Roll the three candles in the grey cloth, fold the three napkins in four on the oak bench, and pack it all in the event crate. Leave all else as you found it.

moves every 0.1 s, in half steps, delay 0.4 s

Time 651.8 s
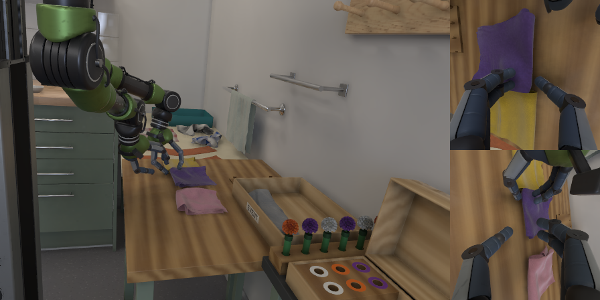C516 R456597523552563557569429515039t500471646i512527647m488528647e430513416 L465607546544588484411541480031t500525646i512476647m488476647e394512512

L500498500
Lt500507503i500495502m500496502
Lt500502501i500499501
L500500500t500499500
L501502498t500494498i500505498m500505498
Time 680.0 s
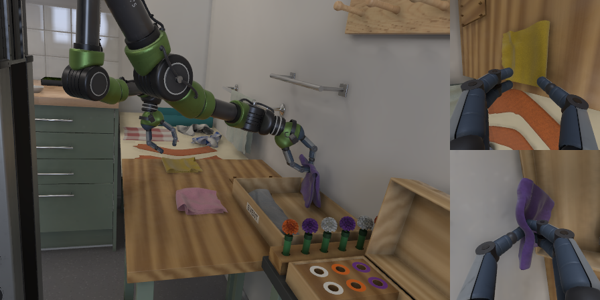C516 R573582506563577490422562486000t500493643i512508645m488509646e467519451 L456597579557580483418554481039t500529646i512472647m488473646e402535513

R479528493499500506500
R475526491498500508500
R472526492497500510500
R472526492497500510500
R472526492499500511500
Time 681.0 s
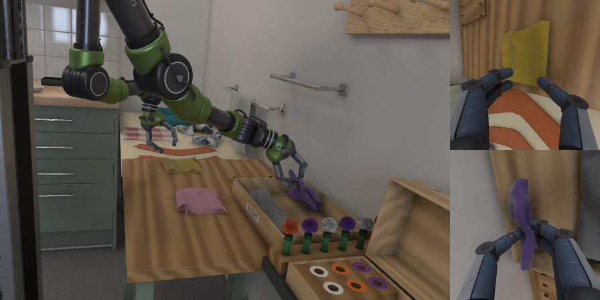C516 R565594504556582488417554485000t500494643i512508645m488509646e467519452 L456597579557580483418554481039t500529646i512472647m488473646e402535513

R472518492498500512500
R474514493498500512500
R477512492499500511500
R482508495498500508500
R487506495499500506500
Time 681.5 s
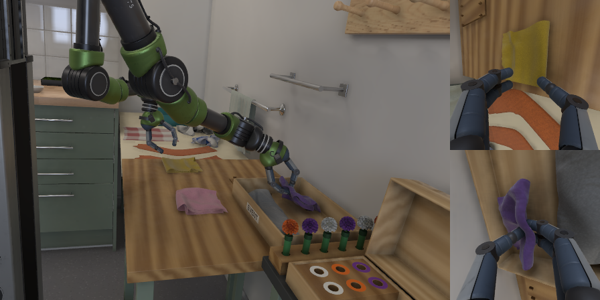C516 R559600503548586486413546484000t500494643i512508645m488509646e465520451 L456597579557580483418554481039t500529646i512472647m488473646e402535513

hold
hold
hold
hold
hold
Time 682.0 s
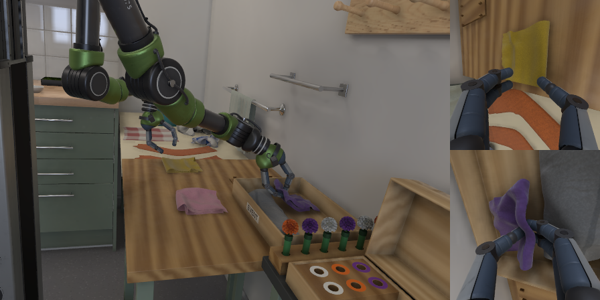C516 R555602502542589485410540483000t500494643i512508645m488509646e463521450 L456597579557580483418554481039t500529646i512472647m488473646e402535513

Rt500509496i500492497m500491496
Rt500507497i500494498m500493497
R497498496t500505498i500495499m500494498
Rt500503499i500497499m500496498
Rt500496501i500503500m500502500
R496496498t500492502i500507501m500505501
Rt500491502i500507501m500506501
hold
Rt500495501i500504501m500505501
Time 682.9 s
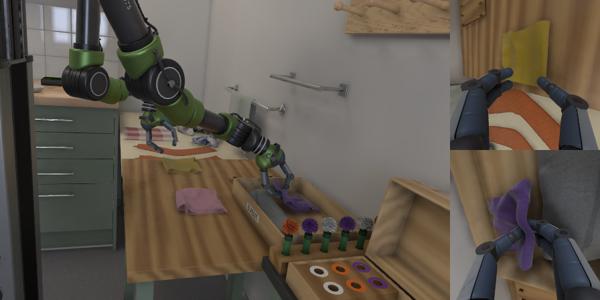C516 R555603502542589485410540483000t500493643i512508645m488509646e463522449 L456597579557580483418554481039t500529646i512472647m488473646e402535513

R496498498m500503500
R495496497t500496500i500504500m500504500
R495494497
R495492497t500497500i500504500m500503500
R495490497t500497500i500503500m500503500
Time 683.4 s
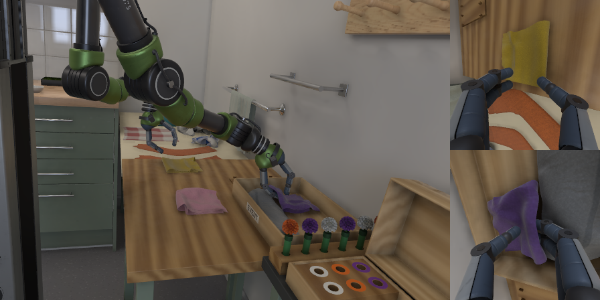C516 R554602502542589485410540483014t500484645i512515646m488515647e463522449 L456597579557580483418554481039t500529646i512472647m488473646e402535513

R493490496t500496500i500504500m500504500
R493490496t500496500i500504500m500504500
R491488495t500497500i500504500m500504500
R489486494t500497500i500504500m500504500
R487484495t500496500i500504500m500504500
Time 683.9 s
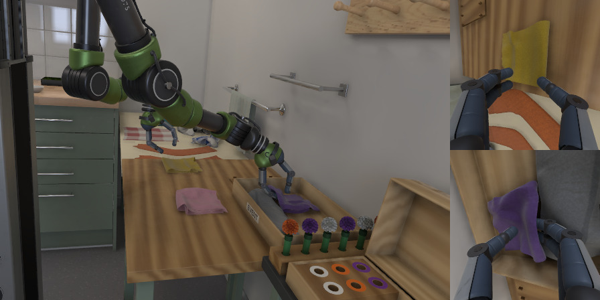C516 R554601502542589485410540483024t500479646i512520647m488520647e461523448 L456597579557580483418554481039t500529646i512472647m488473646e402535513

R486480497
R484478496t500496500i500503500m500503500
R481472497
R480466496t500498500i500502500m500502500
R477462497
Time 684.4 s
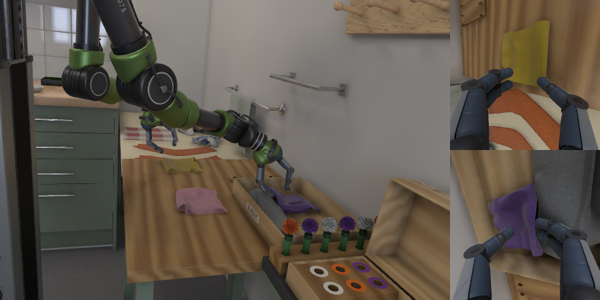C516 R552599501542589485410540483035t500474646i512525647m488525647e459525446 L456597579557580483418554481039t500529646i512472647m488473646e402535513

R476458498503504499500t500499500i500502500m500502500
R472454501507506495500i500501500
R471452503511510492500
R473452504512512491500
R475456505512512491500
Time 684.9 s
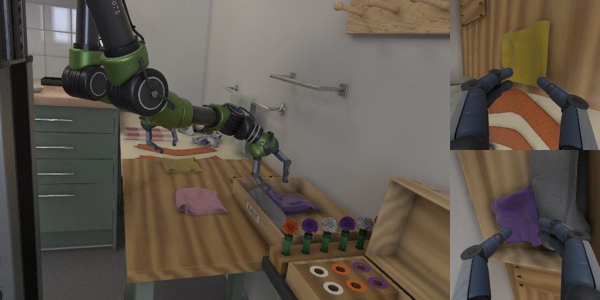C516 R548593501542589485410540483042t500470646i512529647m488529647e455527442 L456597579557580483418554481039t500529646i512472647m488473646e402535513

R479462505509510491500
R483472502507508495500
R490482502
R495492502503502499500
hold
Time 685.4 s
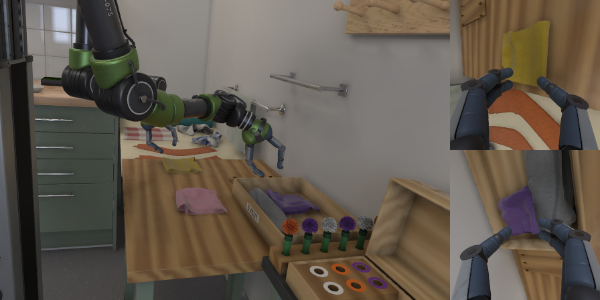C516 R542583502546588488411545492044t500469646i512530647m488530647e449530439 L456597579557580483418554481039t500529646i512472647m488473646e402535513

hold
hold
R494498499504504497500
R490496502506508497500
R484494505511512492500
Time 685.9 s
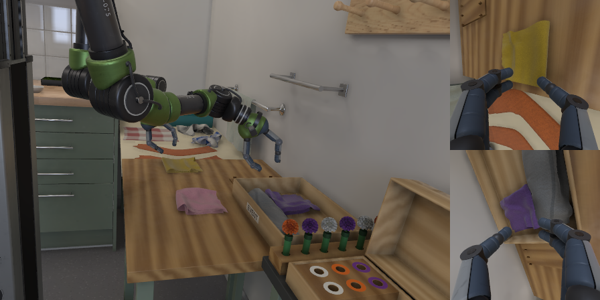C516 R540579503547587490412547497044t500469646i512530647m488530647e448530438 L456597579557580483418554481039t500529646i512472647m488473646e402535513

R477490508515516492500
R471490512521520491500
R467490514524524490500
R466492513525526488500
R463490514526526489500
R464492512525526491500
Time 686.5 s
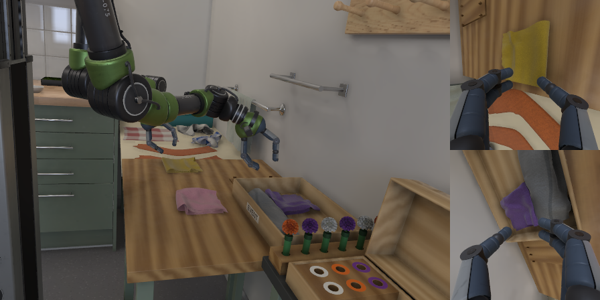C516 R538579504550586492414550506044t500469646i512530647m488530647e447530438 L456597579557580483418554481039t500529646i512472647m488473646e402535513

R463492514527526492500
R466494513526526494500
R466494513528526495500
R466496513527524496500
R463496514529524497500
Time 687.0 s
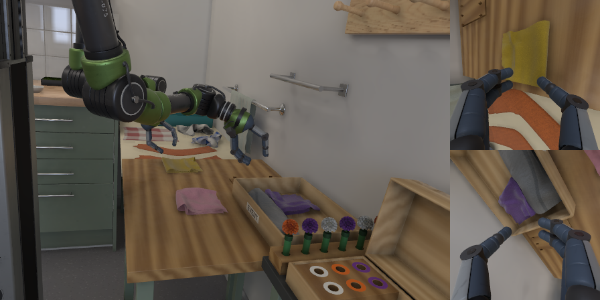C516 R531577508556583498421553531044t500469646i512530647m488530647e444531439 L456597579557580483418554481039t500529646i512472647m488473646e402535513

R463498514528524499500
R462498511528524499500
R465500511528522499500
R462500511530522500500
R463500510530522500500
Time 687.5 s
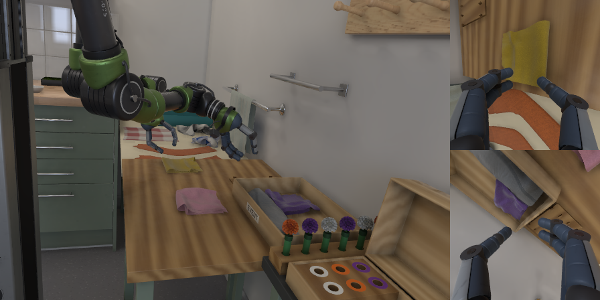C516 R524576511559581504432547556044t500469646i512530647m488530647e443530441 L456597579557580483418554481039t500529646i512472647m488473646e402535513

R462500511530522500500
R463502510530522498500
R462502511532522499500
R463502510531522501500
R463502510531522501500
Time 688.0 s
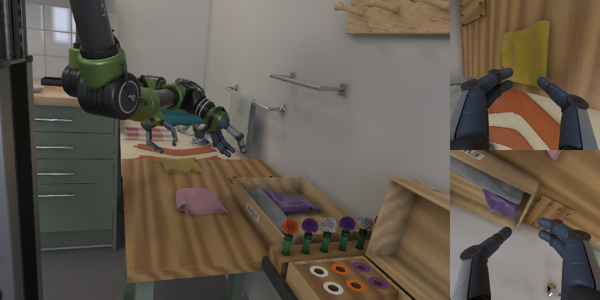C516 R516576514561578511444533576044t500469646i512530647m488530647e441531441 L456597579557580483418554481039t500529646i512472647m488473646e402535513

R462502511531520501500
R462502511531520501500
R462502511533520502500
R462502511532520504500
R460504510532520504500
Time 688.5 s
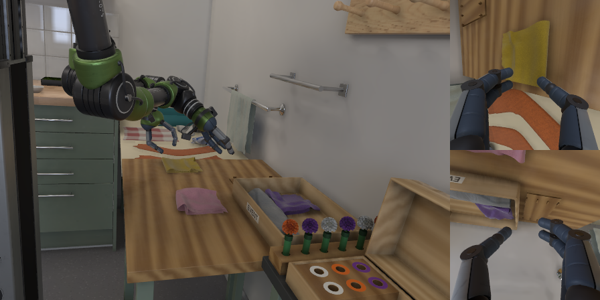C516 R508576517564575519458514590044t500469646i512530647m488530647e439531441 L456597579557580483418554481039t500529646i512472647m488473646e402535513

R460504510531520505500
R460506510531520505500 L497500496502500501500
R461506509533518506500 L497502496501500503500
R460508510533518506500 L497502496
R459510510534516509500 L496502498501500503500t500499500i500501500
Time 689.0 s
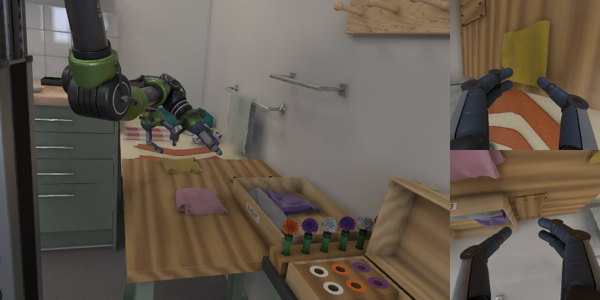C516 R500577521566570526472491596044t500469646i512530647m488530647e437531439 L456597579557580483418554481039t500529646i512472647m488473646e402535513

R460512510534516509500 L496504498501498503500
R459514510534516509500 L496504498502498505500
R459514510534516509500 L496504495m500501500
R459514510533516511500 L496504495502500505500t500499500i500501500m500500501
R458516511533516511500 L496504495m500501500
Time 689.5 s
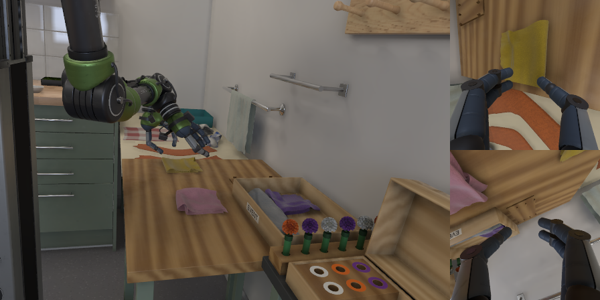C516 R491579524568566533487466593044t500469646i512530647m488530647e435532437 L455598579556581483417553482039t500529646i512472647m488473646e402535513

R459516512533516511500 L496506498502500505500
R459516512533514511500 L496506498
R459514512532514513500 L496506498502498505500m500501500
R457516513532514513500 L497504496
R457518513533514515500 L497504496502498505500t500499500i500501500
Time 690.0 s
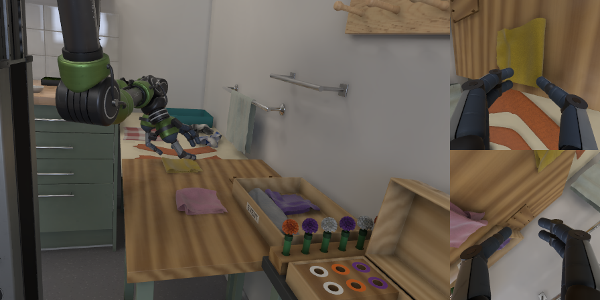C516 R483582526568561541501444583044t500469646i512530647m488530647e433533433 L455599579553583484416550481037t500527646i512474647m488473647e402535513

R454520514534514516500 L497506496502498505500m500501500
R454520514535512519500 L496506498502498505500
R454522514537512520500 L496508498502500505500
R454522514537510520500 L496508498502500505500
R456524515535510519500 L497508496502500505500
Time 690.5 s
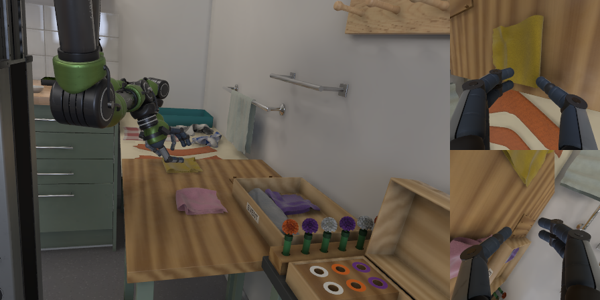C516 R474586530568556547516426565044t500469646i512530647m488530647e432534429 L454601579550585486414548481036t500527646i512474647m488474647e402535514

R458524514533508518500 L497508496500498504500
R462522516530506516500 L497508496
R466520516526506514500 L498508499501500503500t500499500i500501500
R469520515521504511500 L498508499m500501500
R471518516518502509500 L498508499
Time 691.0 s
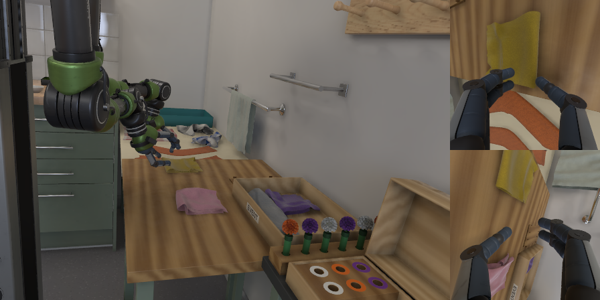C516 R464591534565552556532415541044t500469646i512530647m488530647e431535425 L454603578547587487412544481034t500526646i512475647m488475647e402535514

R474518515514502508500 L497508496
R476516515512502507500 L499506497
R479514514511502506500 L499506497
R483512514509500505500 L498506499
R488510509
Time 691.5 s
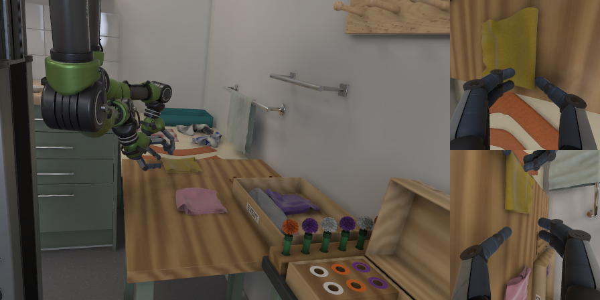C516 R456596538563547562543412523044t500469646i512530647m488530647e430535423 L453605578545588487411542481033t500525645i512476647m488475647e402535514

R493506505504498502500 L498502499
R495504502
L499500497
hold
hold
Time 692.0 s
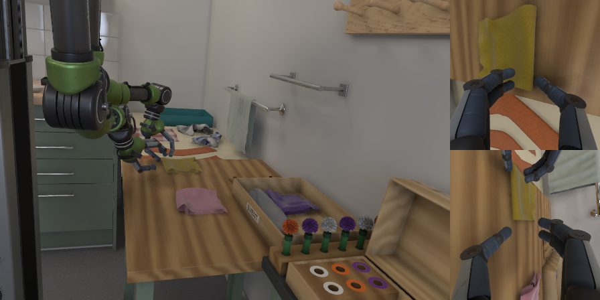C516 R452599542562545565546413516044t500469646i512530647m488530647e430535425 L453607578545588487411542481033t500525645i512476647m488476647e402535515

hold
hold
hold
L500498496
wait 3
L498500499497500501500t500499500i500501500
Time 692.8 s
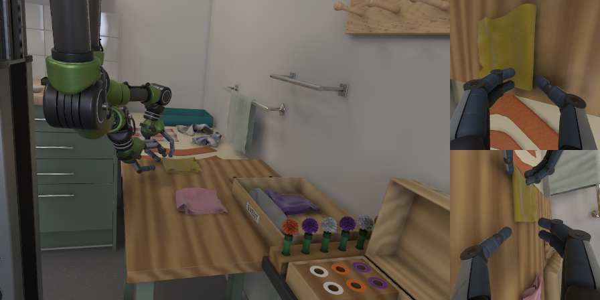C516 R452600542561544566547413516044t500469646i512530647m488530647e430535426 L453607578545588487411542481032t500525645i512476647m488476647e402535515

L498500499496500503500
L500500500494500503500t500496499i500503499m500503499
L499500502493502505500t500493498i500506499m500506499
L499500502491502504500t500488496i500510497m500510497
L497502501488502505500t500489496i500509497m500509497
L498502499488502505500t500503502i500499501m500498501
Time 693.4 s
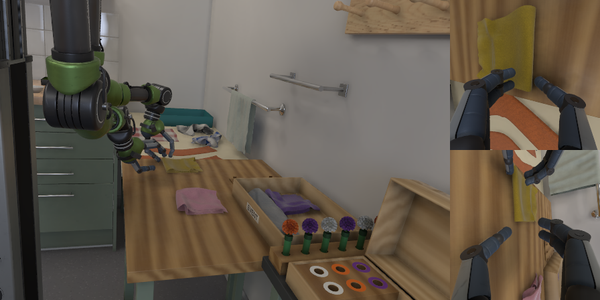C516 R452599542561544566547413516044t500469646i512530647m488530647e430535426 L453607578544589486411541480031t500524645i512476647m488476646e403535515

L498500499490504506500t500502501i500500501m500499501
L498500499493504505500t500506503i500497502m500497502
L498500499493504505500t500500501i500500501
L498502499494502503500t500501502m500500501
L498500499494502503500t500498500i500502500m500501500
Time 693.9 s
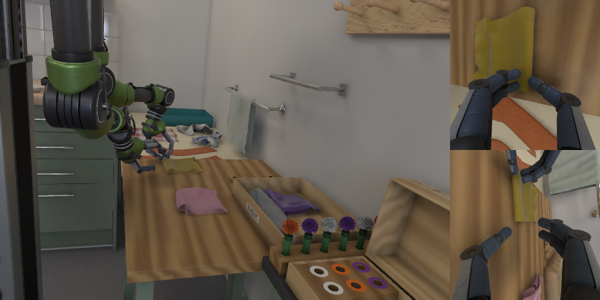C516 R452600542561544566547413516044t500469646i512530647m488530647e430535426 L453608578541589478409536478015t500516643i512484645m488483645e405535520

L498500499t500493497i500506498m500506498
Lt500499500i500501500m500501500
Lt500496499i500503499m500503500
Lt500504502i500497501m500499501
L499498497500500500500
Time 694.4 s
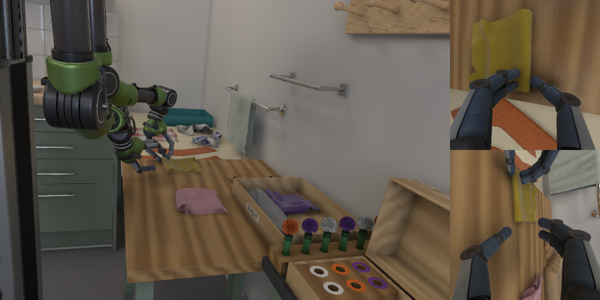C516 R452600542561544566547413516044t500469646i512530647m488530647e430535426 L453608578537589472408532479017t500517645i512484646m488482646e407535523

Lm500499501
hold
Lt500501500
L498500499t500497499i500502500m500502499
L499502497t500493498i500505499m500505499
L499504497t500488496i500509497m500509497
Lt500486494i500511496m500511496
Lt500504502i500498501m500498501
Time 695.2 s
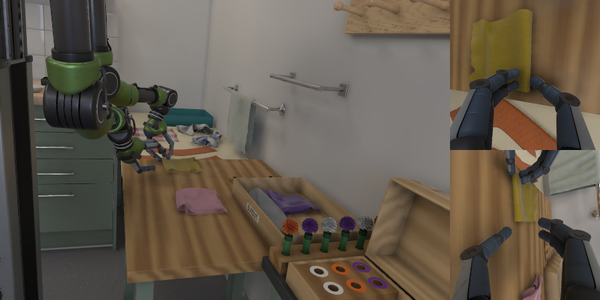C516 R452600542561544566547413516044t500469646i512530647m488530647e430535426 L453608579537589472408532479016t500517645i512484646m488483647e408535524

Lt500509504
Lt500508504i500495503m500496503
L501500498m500499501
Lt500501500m500501500
L501502498t500496498i500504498m500505498
